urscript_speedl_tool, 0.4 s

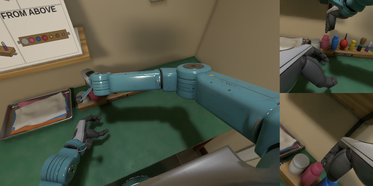R -237 471 404, -26 94 23, -50 -33 80, 0, tips 21 45 81, 17 48 124, 7 43 74. L -165 531 231, 58 67 47, 63 0 -78, 52, tips 15 -14 124, 21 -81 126, 4 -80 125. Base. Head -20 53. Camera 1365, 0 80 61, 100 0 0

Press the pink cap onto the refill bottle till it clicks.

speedl(in_tool([-0.002, -0.011, 0.021, 0.00, 0.00, 0.00]), a=5) # right
rq_move(255) # right
set_thumb([0.000, 0.000, 0.000]) # right
set_index([0.000, 0.000, 0.000]) # right
set_middle([0.000, 0.000, 0.000]) # right
speedl(in_tool([0.000, 0.000, 0.000, 0.00, 0.00, 0.00]), a=5) # left
rq_move(117) # left
set_thumb([0.000, 0.000, 0.000]) # left
set_index([0.000, 0.000, 0.000]) # left
set_middle([0.000, 0.000, 0.000]) # left
set_base([0.000, 0.000, 0.000])
set_head([0.00, 0.00])
